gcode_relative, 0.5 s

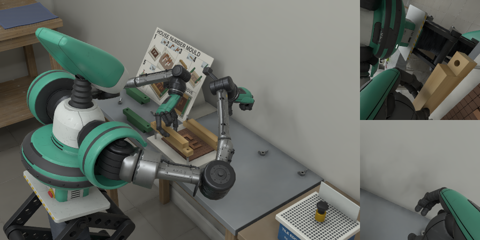R 617 -125 196, 15 25 -96, 99 -4 15, 42, tips 15 18 124, 24 75 126, 6 75 125, -10 40 66, -21 39 60. L 408 0 108, -2 -49 -87, 100 -1 -1, 23, tips 15 -29 124, 23 -66 125, 6 -66 125, -10 -42 56, -22 -41 51. Base. Camera -400 -1175 1089, 49 68 -55, 81 -59 0

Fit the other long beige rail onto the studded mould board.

T2 G91 G1 X0.0 Y0.5 Z-7.0 A0.0 B0.0 C0.0 S7.7
